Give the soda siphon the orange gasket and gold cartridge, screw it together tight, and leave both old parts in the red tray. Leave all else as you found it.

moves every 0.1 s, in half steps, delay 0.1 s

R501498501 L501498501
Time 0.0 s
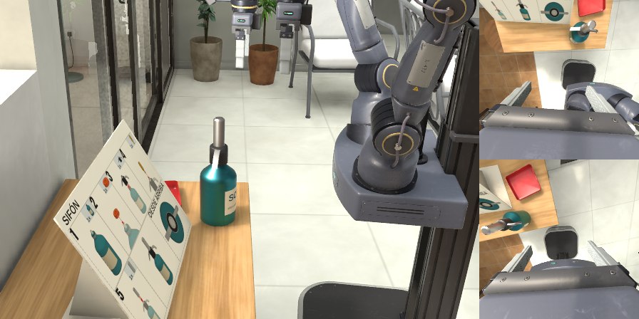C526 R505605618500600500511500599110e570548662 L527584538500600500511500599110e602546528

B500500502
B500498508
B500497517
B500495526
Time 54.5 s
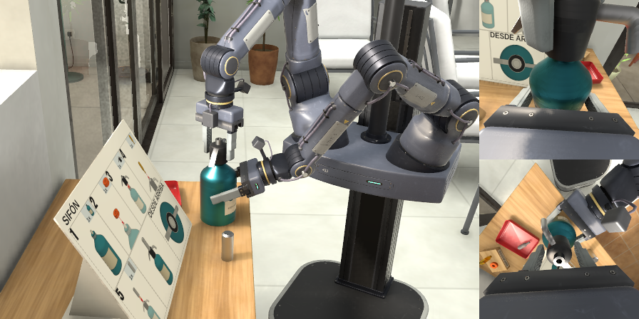C526 R492650566500600500581500441060e536547612 L488675566407538496496500600089e579587550

hold
hold
hold
hold
hold
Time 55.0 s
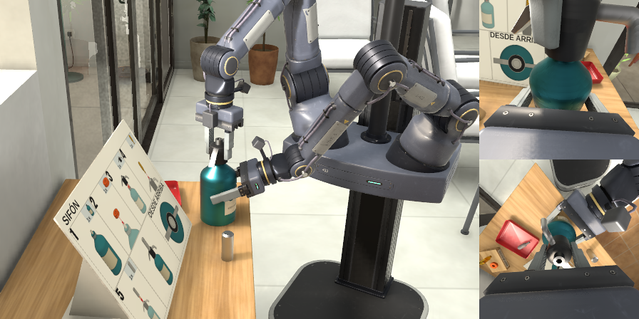C526 R492650566500600500581500441045e536547612 L488675566407538496496500600089e579587550

R503498503500486500500e506500497
R503498503500458500500
R501498501500430500500e489498509
R501498501500408500500
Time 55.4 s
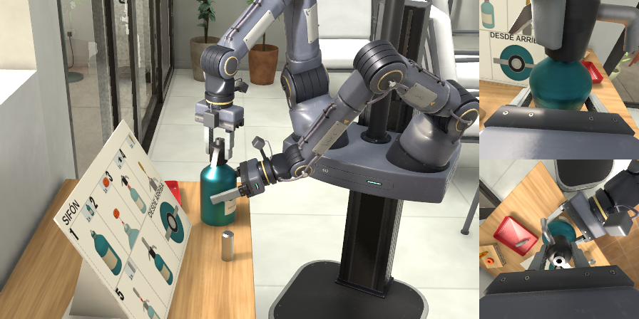C526 R492650566500600500591500458045e536547613 L488675566407537496496500600089e579587550

R504498501500394500500
R503498503500392500500e463500528
R501498501500392500500
R501498501500392500500
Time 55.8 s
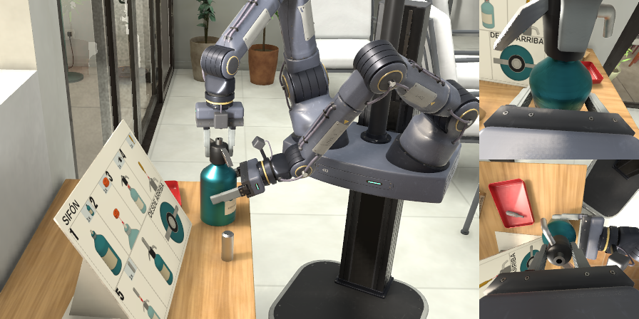C526 R492650566500600500594500533045e529546618 L488675566407537496496500600089e580587550

R504498501500390500500
R504498501500388500500
R504498501500390500500
R503498503500390500500
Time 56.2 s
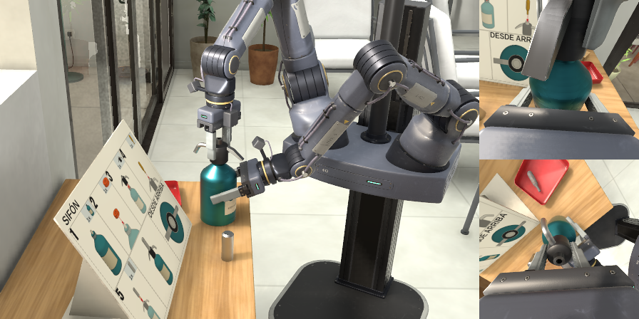C526 R492650566500600500541500591045e524547622 L488675566407537496496500600089e580587550

R503498503500392500500
R503498500500390500500
R503498500500390500500
R504498501500392500500
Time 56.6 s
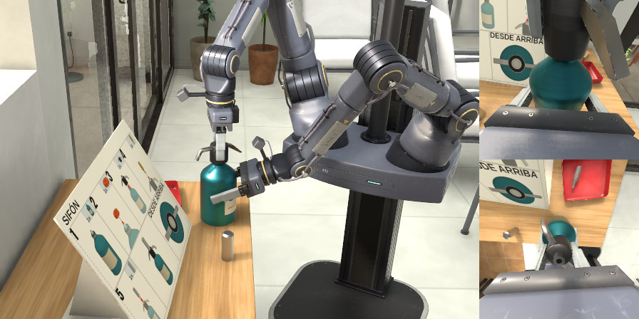C526 R492650566500600500464500593045e520548625 L488675566407537496496500600089e580587550

R503498503500390500500
R503498503500390500500
R503498503500392500500
R503498503500390500500
